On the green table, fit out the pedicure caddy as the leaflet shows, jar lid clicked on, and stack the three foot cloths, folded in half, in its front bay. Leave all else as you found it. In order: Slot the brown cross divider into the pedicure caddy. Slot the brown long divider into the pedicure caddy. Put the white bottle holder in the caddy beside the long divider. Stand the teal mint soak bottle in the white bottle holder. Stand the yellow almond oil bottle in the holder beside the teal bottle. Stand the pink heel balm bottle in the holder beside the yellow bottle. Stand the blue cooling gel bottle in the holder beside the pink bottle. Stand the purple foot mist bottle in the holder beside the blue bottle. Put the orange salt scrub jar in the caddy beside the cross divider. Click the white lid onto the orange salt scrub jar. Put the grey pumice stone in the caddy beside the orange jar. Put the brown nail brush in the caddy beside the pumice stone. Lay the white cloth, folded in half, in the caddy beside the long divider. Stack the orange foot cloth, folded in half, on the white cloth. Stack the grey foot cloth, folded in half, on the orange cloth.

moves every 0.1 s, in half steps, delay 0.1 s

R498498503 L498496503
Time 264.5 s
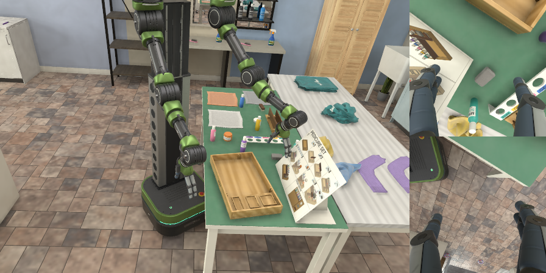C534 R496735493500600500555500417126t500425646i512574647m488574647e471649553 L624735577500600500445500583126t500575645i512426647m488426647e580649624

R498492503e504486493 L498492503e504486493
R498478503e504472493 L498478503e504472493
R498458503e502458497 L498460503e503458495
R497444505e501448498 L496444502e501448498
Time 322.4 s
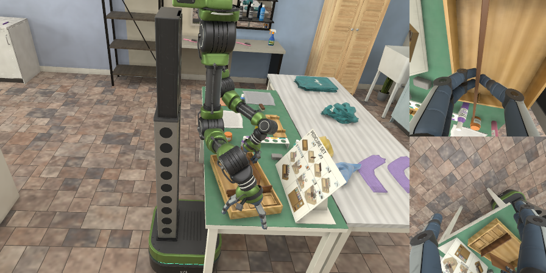C534 R552700420500600500411500546126t500425646i512574647m488574647e521665511 L579735544509598515402512481000t500509645i512493645m488492647e539661606

L498480502514500502500
L498484500512500502500
L498486500510500502500
hold
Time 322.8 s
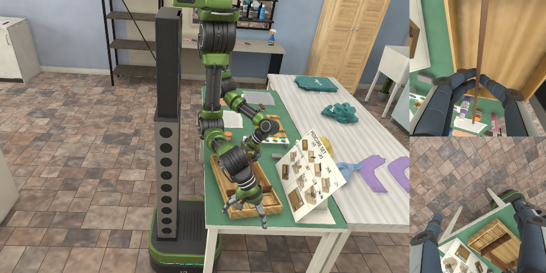C534 R552700420500600500411500546126t500425646i512574647m488574647e521665511 L579732545508597522402512482000t500509645i512493645m488493647e540660603

L498494502
hold
hold
hold
L498500502498498500500
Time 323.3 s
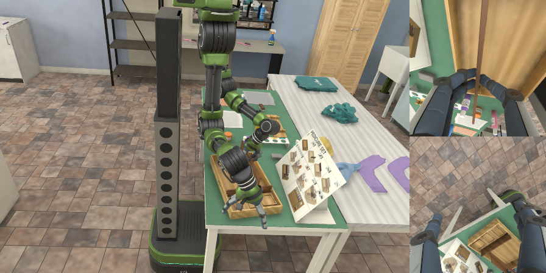C534 R552700420500600500411500546126t500425646i512574647m488574647e521665511 L579732545507597524402512482000t500509645i512493645m488493647e541659602

L498504500
L498508500496498500500
L498510502496500498500
L498512502496500498500
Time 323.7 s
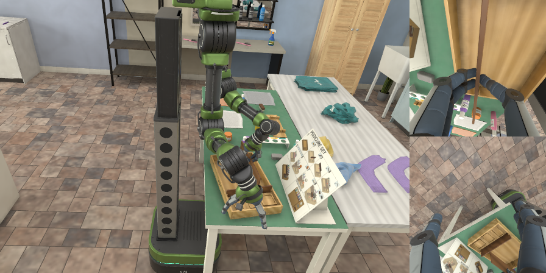C534 R552700420500600500411500546126t500425646i512574647m488574647e521665511 L579733544507597523402511481000t500509645i512493645m488493647e541659602

L498512502496500498500
L498512500494500500500
L498512500
L498512502496500500500
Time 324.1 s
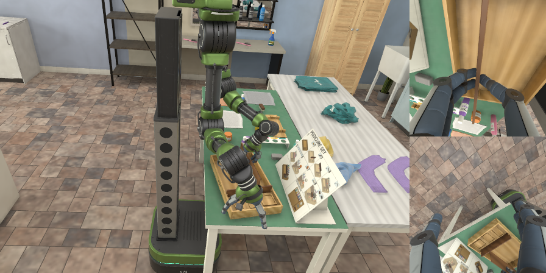C534 R552700420500600500411500546126t500425646i512574647m488574647e521665511 L579735544507598521402511481000t500509645i512493645m488493647e540659603

L500510502
hold
L498502502498500498500
hold
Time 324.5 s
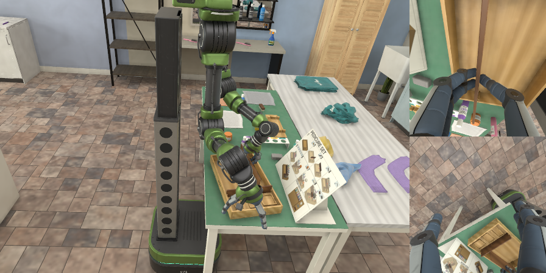C534 R552700420500600500411500546126t500425646i512574647m488574647e521665511 L579736544507598519402511481000t500509645i512493645m488493647e541659603

hold
L498498500
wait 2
L498500500
L498502500
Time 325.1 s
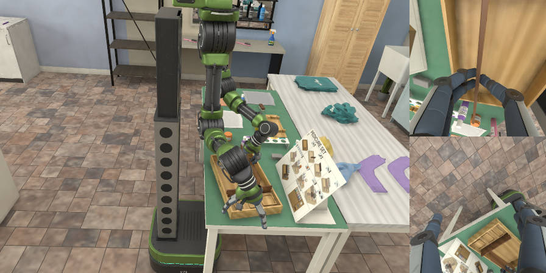C534 R552700420500600500411500546126t500425646i512574647m488574647e521665511 L579737544508598519403512481000t500509645i512493645m488493647e540660603

L498504500
L498506500
L498510502
L498512502
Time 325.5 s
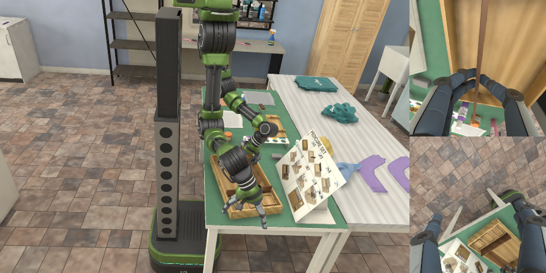C534 R552700420500600500411500546126t500425646i512574647m488574647e521665511 L579737544508598519403512481000t500509645i512493645m488493647e540659603

L498514502
L498512502
L498512502
L498510500
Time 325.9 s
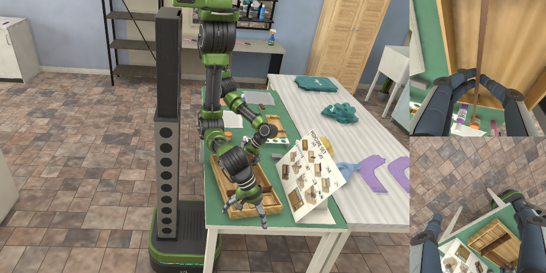C534 R552700420500600500411500546126t500425646i512574647m488574647e521665511 L579739544508598519403512481000t500509645i512493645m488493647e541659603

L498508500
hold
hold
hold
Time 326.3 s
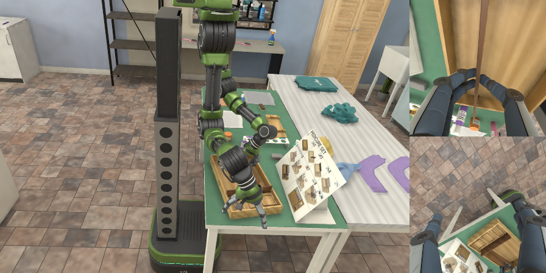C534 R552700420500600500411500546126t500425646i512574647m488574647e521665510 L579741545508598519403512481000t500509645i512493645m488493647e541659603

L500500498502500502500
L500500498504500502500
L500502498506500502500
L498504500508500502500i500521489
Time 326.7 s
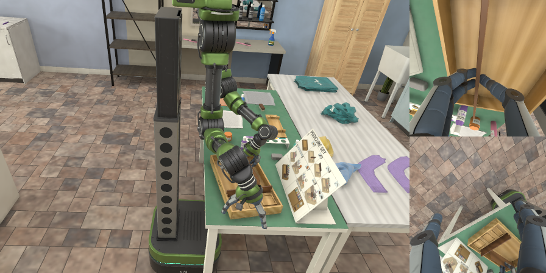C534 R552700420500600500411500546126t500425646i512574647m488574647e521665510 L579741545507598520403511481000t500509645i512493645m488493647e541659602

L498504500508500502500
L498504500508500502500
L498504500
L498506500
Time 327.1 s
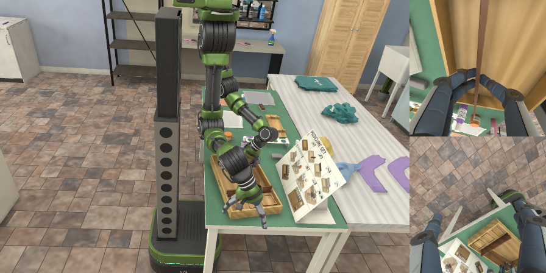C534 R552700420500600500411500546126t500425646i512574647m488574647e521665510 L579742545506597524402511481000t500509645i512493645m488493647e543658600

L500508500
L500510500
L498512500
L498516500
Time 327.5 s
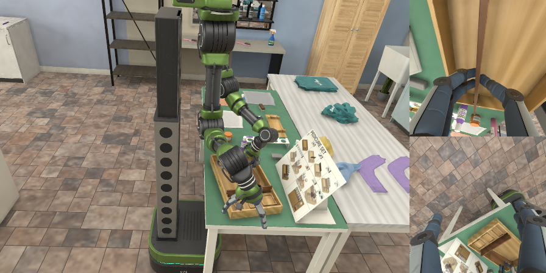C534 R552700420500600500411500546126t500425646i512574647m488574647e521665510 L579743545506597524402511481000t500509645i512493645m488493647e544657599

L498520500
L500524500t500473484i500520490m500523488
L500528500
L500532500
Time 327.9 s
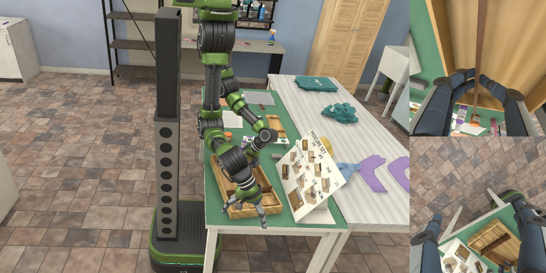C534 R552699420500600500411500546126t500425646i512574647m488574647e521665510 L579743545506597525402511481000t500508644i512492645m488492647e544657598

L500532502
L500530502
L500530504
L500528504
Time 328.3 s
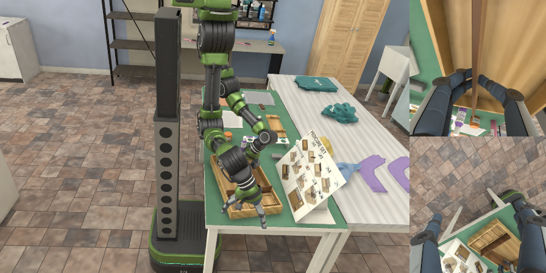C534 R552700420500600500411500546126t500425646i512574647m488574647e521665510 L579746544506597525402511481000t500506643i512491646m488491647e545656597

hold
hold
L500522506
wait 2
L500518504
L500514504
L500510502
L500506502
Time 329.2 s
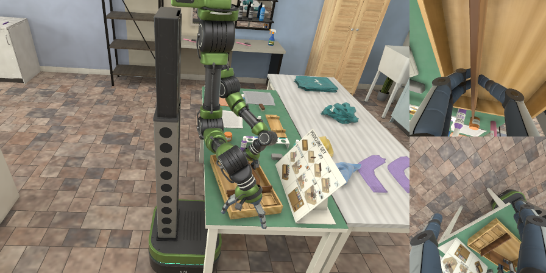C534 R552700420500600500411500546126t500425646i512574647m488574647e521665510 L579746544507597525402511481000t500506643i512490646m488490647e545656596

L500504500
L500502500
hold
L500502500
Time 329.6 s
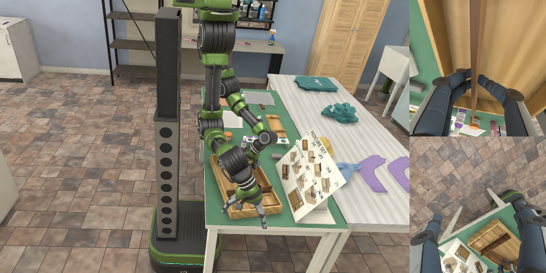C534 R552700420500600500411500546126t500425646i512574647m488574647e521666510 L579746544506597525402511481000t500506643i512490646m488490647e545656596

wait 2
Lt500482490i500517492m500519491
Lt500494497i500506498m500507497
Lt500501500i500499500m500499500
Lt500502500i500498500m500498500
Lt500503500i500497500m500497500
Lt500503500i500496500m500496500
Lt500513501i500490500m500489499
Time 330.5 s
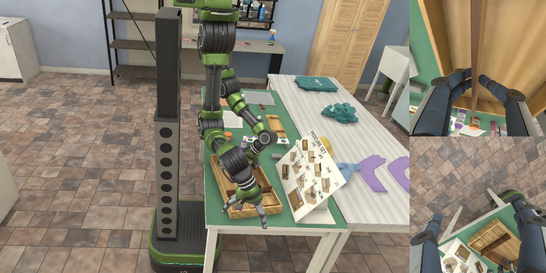C534 R552700420500600500411500546126t500425646i512574647m488574647e521666510 L579746544506597525402511481005t500510643i512488646m488488648e545656596

Lt500516502
Lt500510502m500493499
hold
hold
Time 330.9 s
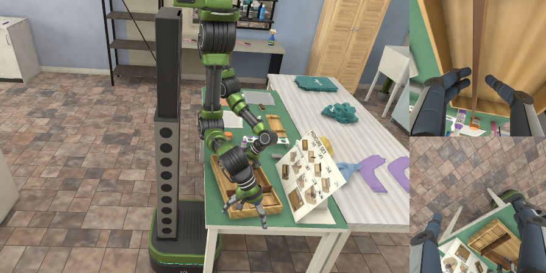C534 R552700420500600500411500546126t500425646i512574647m488574647e521665511 L579747544506597525402511481027t500523645i512479646m488479647e545656596

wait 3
L498498500
L500496492496500498500
L501494484494500498500
L503492476490500498500
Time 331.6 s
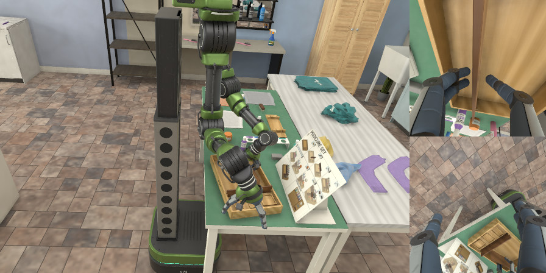C534 R552700420500600500411500546126t500425646i512574647m488574647e521665511 L579746543507597524402511481028t500523646i512478647m488478647e545656596

L505490468486502498500
L507488464484502497500
L507488460482500497500
L508486456480500497500
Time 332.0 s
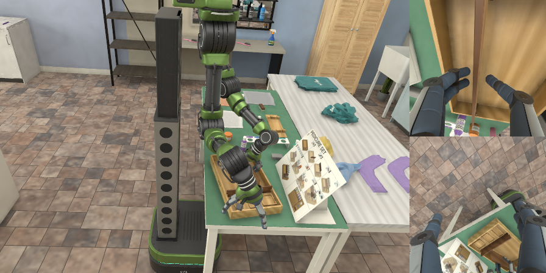C534 R552700420500600500411500546126t500425646i512574647m488574647e521665511 L580745537508598517402511481028t500523646i512478647m488478647e545655596

L508486454480500497500
L508484452480500495500
L508486454480500495500
L508486454480502495500
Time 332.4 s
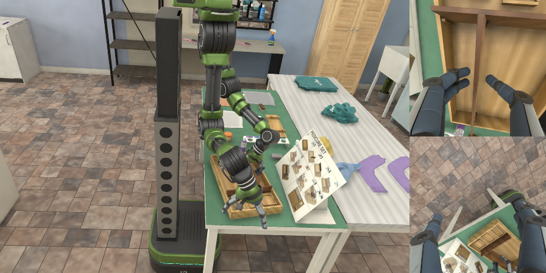C534 R552700420500600500411500546126t500425646i512574647m488574647e521665511 L582743530510599506403511480028t500523646i512478647m488478647e546655595

L508486456480502497500
L509486458480502497500
L509488460482500497500
L507488466484500497500
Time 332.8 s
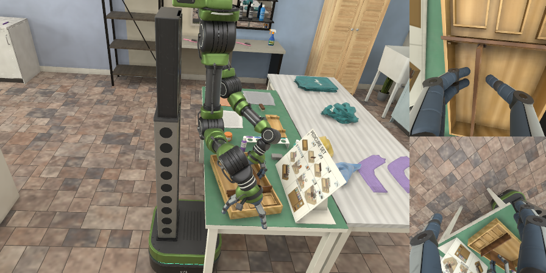C534 R552700420500600500411500546126t500425646i512574647m488574647e521665511 L584741522512599496403511479028t500523646i512478647m488478647e546654594

L505490472486500498500
L501494482
hold
hold
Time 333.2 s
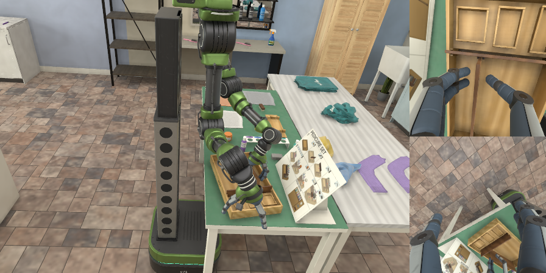C534 R552700420500600500411500546126t500425646i512574647m488574647e521665511 L585740517513599489403510479028t500523646i512478647m488478647e547654593

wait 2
Lt500496500i500504500m500504500
L498498502t500495500i500505500m500505500
Lt500495500
Lt500495500i500505500m500505500
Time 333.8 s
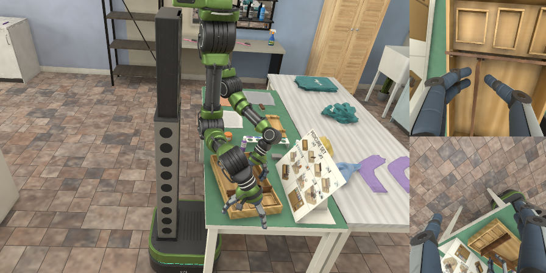C534 R552700420500600500411500546126t500425646i512574647m488574647e521665511 L585740517513599488403510479021t500520646i512481647m488481647e547654593

Lt500495500i500505500m500505500
Lt500495500i500505500m500505500
Lt500495500i500505500m500505500
Lt500495500i500505500m500505500
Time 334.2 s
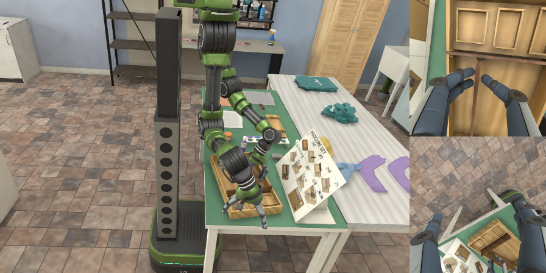C534 R552700420500600500411500546126t500425646i512574647m488574647e521665511 L585740517513599488403510479010t500514646i512487647m488486647e547654593

Lt500495500i500505500m500505500
Lt500495500i500505500m500505500
Lt500499500i500501500m500501500
Lt500489494i500508496m500508496
Lt500479488i500516492m500516492
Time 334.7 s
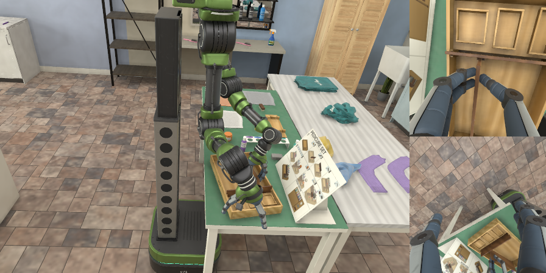C534 R552700420500600500411500546126t500425646i512574647m488574647e521665511 L585739517513599488403510479003t500511646i512490647m488490647e547654593

Lt500472482i500523488m500522488
hold
Lt500474484
Lt500475485m500522489
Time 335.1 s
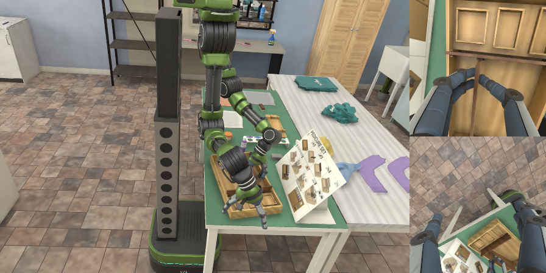C534 R552700420500600500411500546126t500425646i512574647m488574647e521666511 L585740517513599488403510479000t500508644i512491646m488491646e547654593

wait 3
L498496502
hold
hold
L498498502
L498500502502500500500
L498504502
L498508502
L498512502504500500500
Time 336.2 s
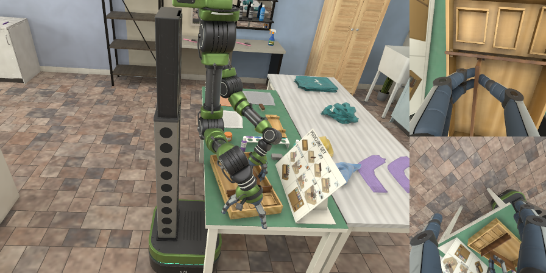C534 R552700420500600500411500546126t500425646i512574647m488574647e521665511 L585740517513599489403510479000t500508644i512491646m488491646e547653592

L498516502
L498520500504500500500
L498522502504500502500
L498522502504500502500
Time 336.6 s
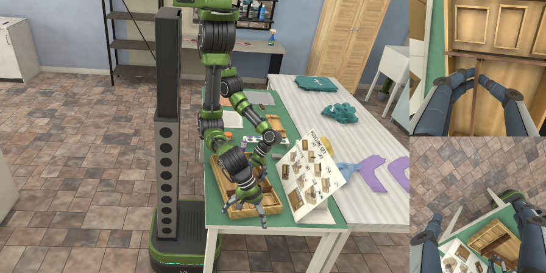C534 R552700420500600500411500546126t500425646i512574647m488574647e521665511 L585741517513599491403511479000t500507644i512491646m488491646e548652591

L498524502504500502500
L498518502506500500500
L496514502504500500500t500476486i500523488m500522488
L496514502504500500500
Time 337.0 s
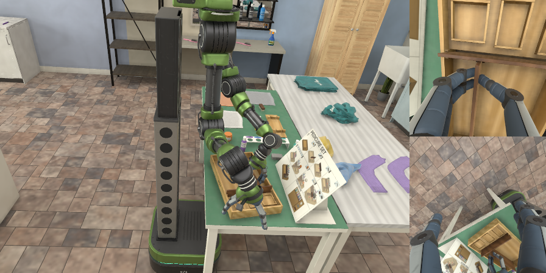C534 R552700420500600500411500546126t500425646i512574647m488574647e521666511 L585745516512599494403510479000t500508644i512491646m488491646e550650587

L496514502
L498512502504500500500
L498512502
L498510502504500502500
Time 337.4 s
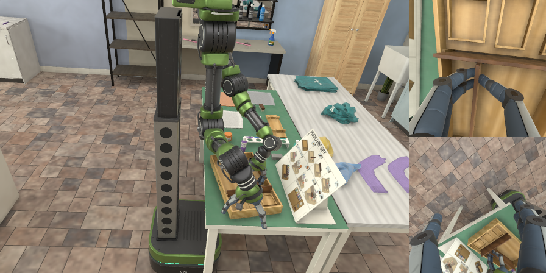C534 R552700420500600500411500546126t500425646i512574647m488574647e521666511 L585747516512599495403511479000t500508644i512491646m488491646e552647584

L498508502
hold
hold
hold
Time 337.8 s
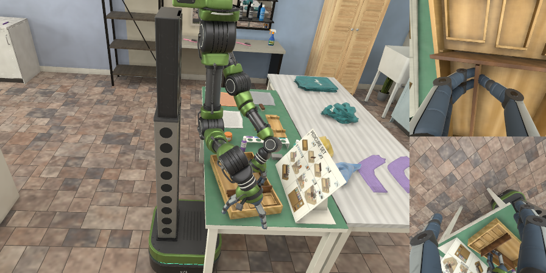C534 R552700420500600500411500546126t500425646i512574647m488574647e521665511 L585749516511599497403510480000t500508644i512491646m488491646e554644580

hold
hold
Lt500487494i500512494m500512495
Lt500501500i500501500m500501500
Lt500502500i500499500m500499500
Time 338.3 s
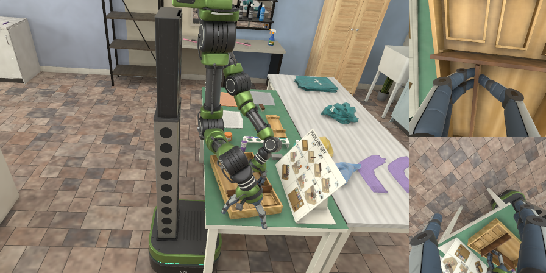C534 R552700420500600500411500546126t500425646i512574647m488574647e521665511 L585749516511599497403510480000t500508644i512491646m488491646e555643580

Lt500502500i500497500m500497500
Lt500503500i500496500m500496500
Lt500507500i500492500m500493500
Lt500508500
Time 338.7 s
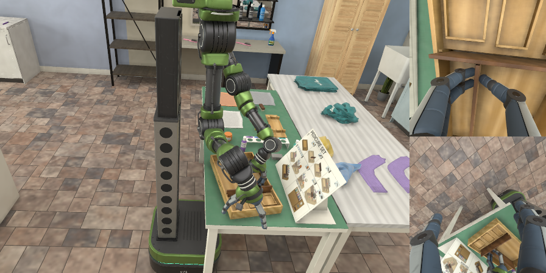C534 R552700420500600500411500546126t500425646i512574647m488574647e521666511 L585749516511599497403510480007t500512645i512488647m488488646e555643580

Lt500506501i500495500
Li500498500
Lm500499500
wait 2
L498492502
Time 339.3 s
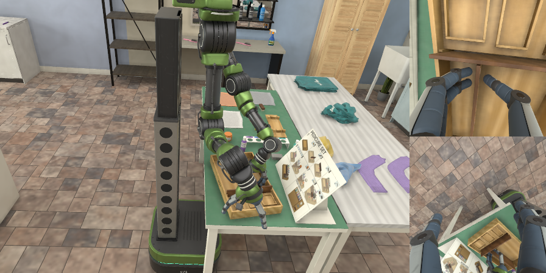C534 R552700420500600500411500546126t500425646i512574647m488574647e521665511 L585749516511599497403510479020t500519646i512482647m488482646e555643580

L498482502
L498468502
L496452504
L504436508500506500500
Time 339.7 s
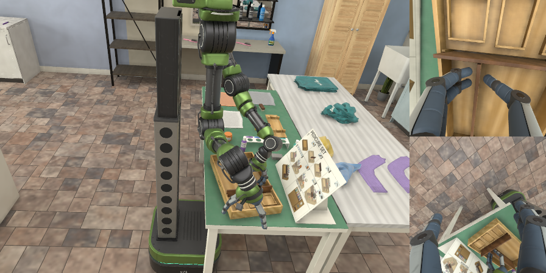C534 R552700420500600500411500546126t500425646i512574647m488574647e521665511 L585746516511599497403510479020t500519646i512482647m488482646e553645582

L519424517502514502500
L535424533502524502500
L548434550502532502500
L550454566502538500500
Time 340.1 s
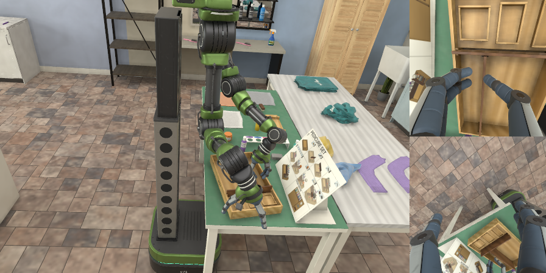C534 R552700420500600500411500546126t500425646i512574647m488574647e521665511 L588735519510599496401510488020t500519646i512482647m488482646e551650588

L551476576502542498500
L543496585502544496500
L539510587500544496500
L535518589500544494500
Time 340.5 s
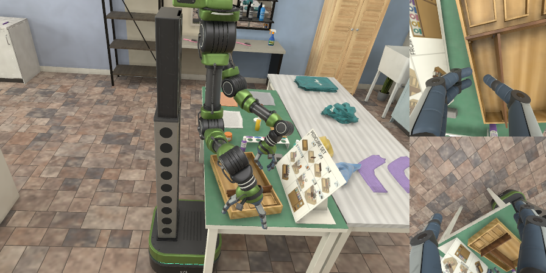C534 R552700420500600500411500546126t500425646i512574647m488574647e521665511 L597731531510599494401511511020t500519646i512482647m488482646e552652593

L533522589498544494500
L533520589498544494500
L533518589500544494500
L535514589500544494500
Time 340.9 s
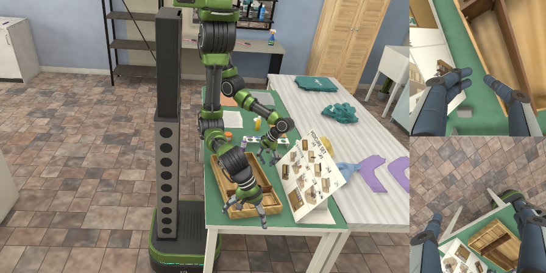C534 R552700420500600500411500546126t500425646i512574647m488574647e521665511 L602734544511599490407514534020t500519646i512482647m488482646e551655600

L533512591500544494500
L533508593500544496500
L529510595502544496500
L527508597502544496500
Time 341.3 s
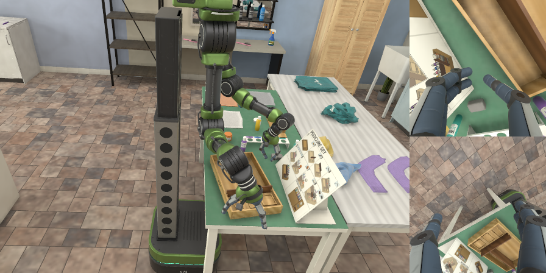C534 R552700420500600500411500546126t500425646i512574647m488574647e521665511 L608736558511598487419517556020t500519646i512482647m488482646e550658606

L521510597502544498500
L521508597504546498500
L517508597504546498500
L517502597504544498500
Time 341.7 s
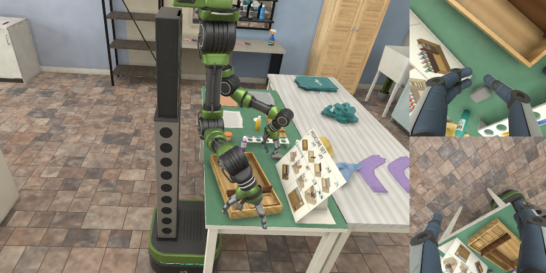C534 R552700420500600500411500546126t500425646i512574647m488574647e521665510 L612738572509598485433517572020t500519646i512482647m488482646e548660612

L517498597504544500500
L517492595506544500500
L517488593506544500500
L517486593508544500500
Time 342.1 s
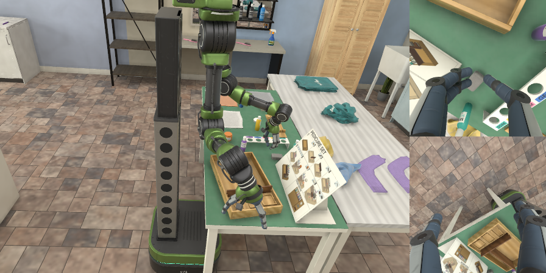C534 R552700420500600500411500546126t500425646i512574647m488574647e521665510 L615738589505599485455515588020t500519646i512482647m488482646e545662618

L517486593508544500500
L515492592508542498500
L513500588506540498500
L507512582504538498500
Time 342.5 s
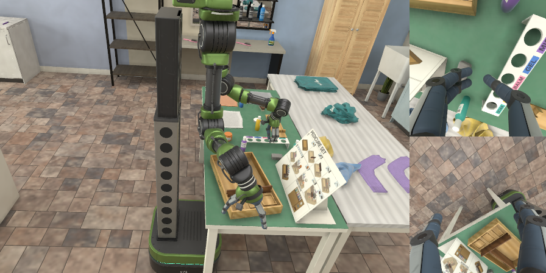C534 R552700420500600500411500546126t500425646i512574647m488574647e521665510 L618736602502599487475513596020t500519646i512482647m488482646e542663622

L503522574504534498500
L500534558504528498500
L497546540502518498500
L497550522
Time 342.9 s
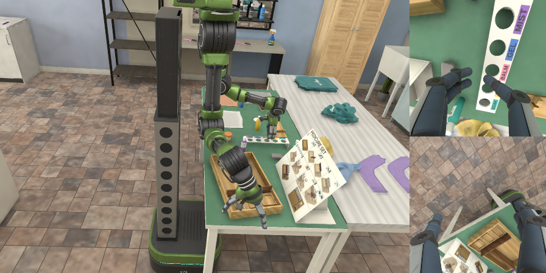C534 R552700420500600500411500546126t500425646i512574647m488574647e521665510 L619740615500599489496511599020t500519646i512482647m488482646e539664625

L498550510500504498500
L498542504
L498532502
L498522502
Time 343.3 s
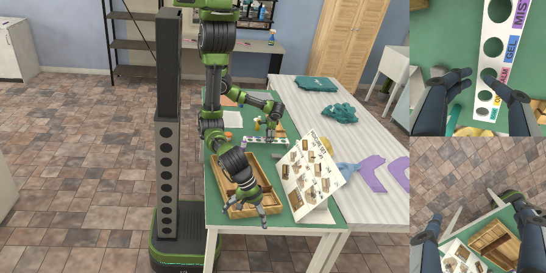C534 R552700420500600500411500546126t500425646i512574647m488574647e521665510 L619748616500599489499511599020t500519646i512482647m488482646e540664625

L498512502
hold
hold
hold
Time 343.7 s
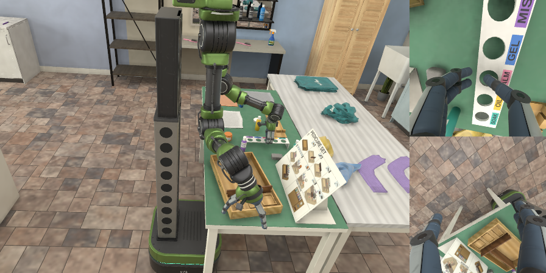C534 R552700420500600500411500546126t500425646i512574647m488574647e521665510 L619750616501599489499511599020t500519646i512482647m488482646e540663625

hold
hold
L498500500
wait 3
L498502502
L498506502
L500508502
L500508502
